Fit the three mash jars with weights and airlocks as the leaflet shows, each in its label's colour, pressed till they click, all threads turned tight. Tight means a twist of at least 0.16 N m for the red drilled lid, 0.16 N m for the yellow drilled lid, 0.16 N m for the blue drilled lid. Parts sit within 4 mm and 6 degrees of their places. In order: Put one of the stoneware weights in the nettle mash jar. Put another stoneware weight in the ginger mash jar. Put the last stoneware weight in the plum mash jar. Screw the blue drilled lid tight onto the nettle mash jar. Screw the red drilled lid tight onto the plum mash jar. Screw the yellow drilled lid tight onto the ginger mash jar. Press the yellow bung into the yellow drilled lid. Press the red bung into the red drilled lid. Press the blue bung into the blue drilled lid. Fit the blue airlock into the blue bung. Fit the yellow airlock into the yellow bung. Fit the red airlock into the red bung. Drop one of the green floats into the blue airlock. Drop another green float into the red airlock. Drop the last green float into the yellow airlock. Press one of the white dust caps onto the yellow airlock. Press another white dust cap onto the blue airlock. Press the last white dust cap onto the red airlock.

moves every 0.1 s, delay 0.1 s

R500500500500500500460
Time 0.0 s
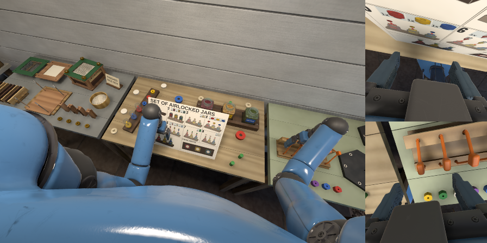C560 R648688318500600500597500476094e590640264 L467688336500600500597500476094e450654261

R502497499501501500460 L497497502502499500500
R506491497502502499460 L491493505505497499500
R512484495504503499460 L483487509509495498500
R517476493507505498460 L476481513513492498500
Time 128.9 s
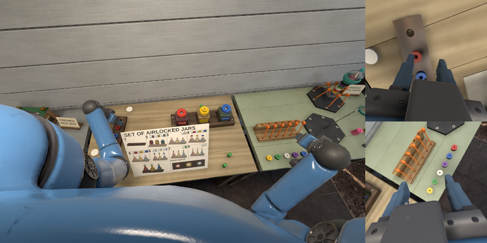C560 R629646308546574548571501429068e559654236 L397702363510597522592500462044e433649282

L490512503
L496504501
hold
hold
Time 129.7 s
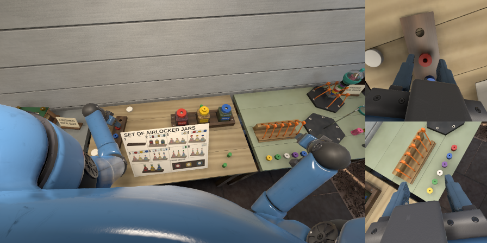C560 R629646308547574548571501429068e559654236 L394708364509597522593500462044e432648284

L500519500500500500500
L500515500
L500509500
L500504500
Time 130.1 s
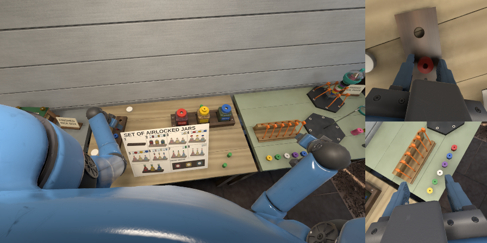C560 R629646308547574548571501429068e559654236 L394715364509597522593500463044e431648285

hold
hold
L500499500500500500474
hold
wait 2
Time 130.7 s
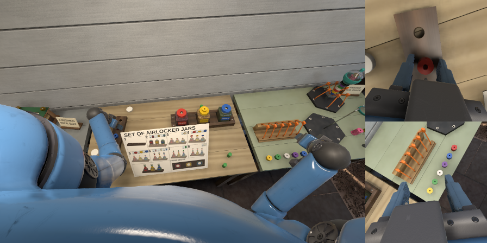C560 R629646308547574548571501429068e559654236 L394716365509597522593500463043e431648285

hold
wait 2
L500499500
L500496500
L500492499
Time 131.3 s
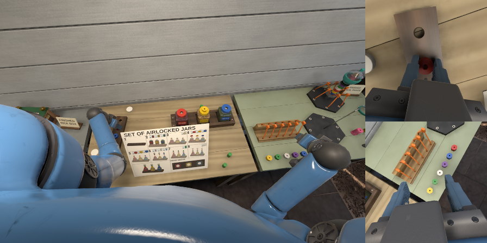C560 R629646308547574548571501429068e559654236 L394715365509597522593500463028e431648285

L501487499
L504476499
L510466499501499500500
L520461499501498499500
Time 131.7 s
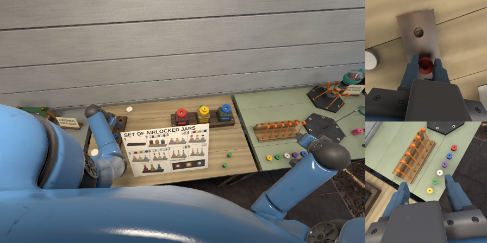C560 R629646308547574548571501429068e559654236 L395707364508597522593500463028e433649283

L531459499501498499500
L539461500501497499500
L543465501501497499500
L546470503501496499500
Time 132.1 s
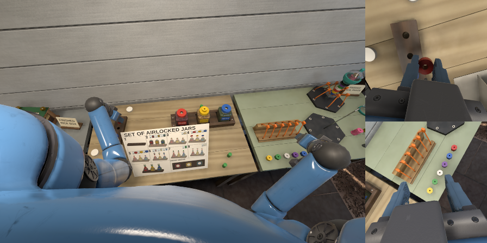C560 R629646308547574548571501429068e559654236 L407691364508597524594501466028e438650280

L548474506501496499500
L550479507500496499500
L552483508499495499500
L552486509499495500500
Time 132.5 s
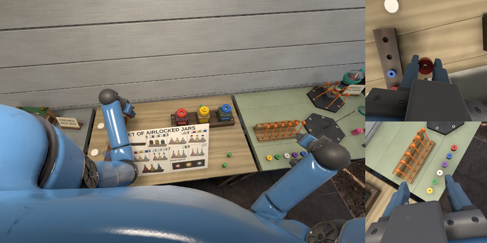C560 R629646308547574548571501429068e559654236 L428680366507596526596500472028e443651279

L553489510499495500500
L554492509499495499500
L554494508500495499500
L553497508500495500500
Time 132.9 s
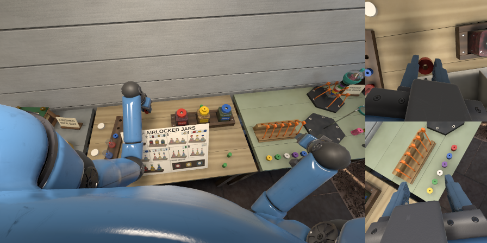C560 R629646308547574548571501429068e559654236 L452675370505597525598500480028e449650282

L554501507500495500500
L554503508500495500500
L553505507499495499500
L548506507499495499500
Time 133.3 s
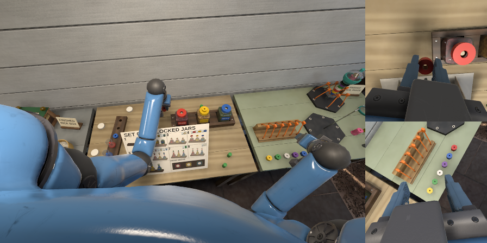C560 R629646308547574548571501429068e559654236 L479675374502597525599501490028e459648289

L541506506500496500500
L532505504500497500500
L522503503500498499500
L511501501500499499500
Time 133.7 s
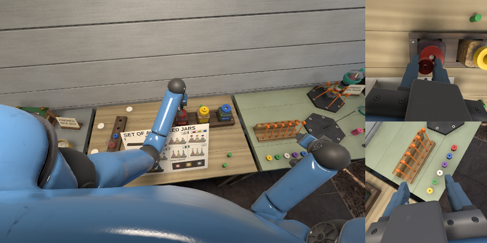C560 R629646308547574548571501429068e559654236 L494677376500597524600501495028e464645292

hold
hold
hold
hold
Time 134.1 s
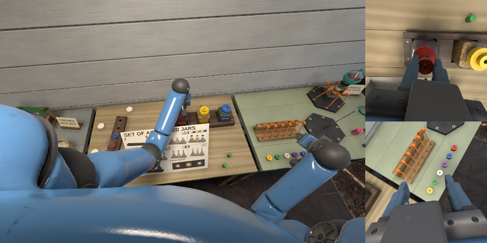C560 R629646308547574548571501429068e559654236 L497678376501597524600500496028e466645293

L500507500
L500514500
L499516500
L499515500
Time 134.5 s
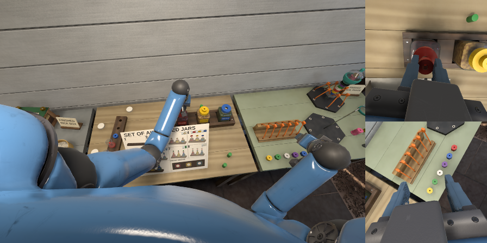C560 R629646308547574548571501429068e559654236 L497681377501597524600500496028e465645292

L500512500
L500509500
L500510499
L500512500
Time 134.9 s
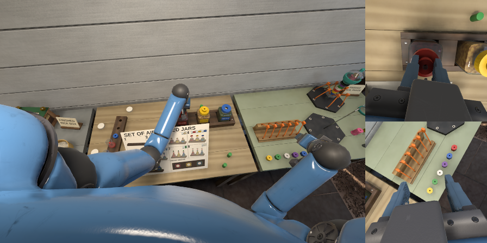C560 R629646308547574548571501429068e559654236 L497687377501597524600500496028e465646291

L499518499
L499522500
L499523500
hold
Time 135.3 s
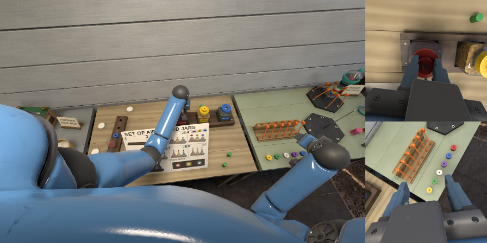C559 R629646309547574548571502429068e559654238 L498688379501596526600499497029e465646293

hold
L499519499
L499512499
L499505500
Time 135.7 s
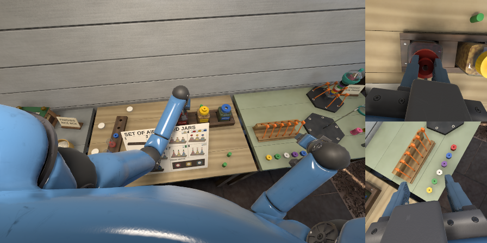C559 R629646309547574548571502429068e559654237 L498688378501596526600500497028e465646292

L499501500
L499498500
hold
L499497499
